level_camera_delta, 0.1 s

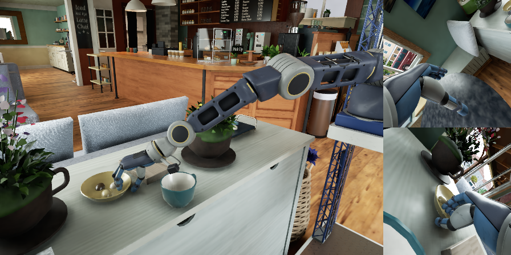R -175 389 566, -29 96 -4, -95 -29 -13, 23, tips 12 21 105, 18 57 105, 3 57 105, -10 57 102. L 455 29 331, 0 100 0, 74 0 67, 81, tips 13 10 103, 18 -89 104, 3 -89 105, -11 -90 102. Camera 408, 1 35 94, 100 -2 0

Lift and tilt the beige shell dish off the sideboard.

R501498500500500500499t500500500i500500500m500500500r500500500 L501499500500500500500
